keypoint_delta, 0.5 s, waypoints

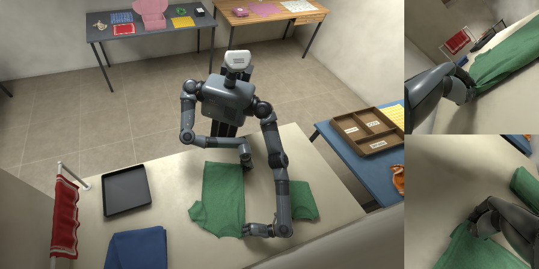R 320 1227 628, -36 93 2, 93 36 -3, 0, tips 17 46 120, 25 60 125, 6 59 125, -13 52 121. L 296 1227 228, -41 91 2, 91 41 -5, 0, tips 19 -47 120, 25 -62 126, 6 -59 125, -13 -52 121. Base. Camera 1252, 3 81 59, 100 -4 0

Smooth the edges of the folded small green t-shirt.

R494495500502505500551512499t499480503i501506499m500507499r499513500 L491494502554515496506506499t498521504i500497499m500494499r499486500 B500500500
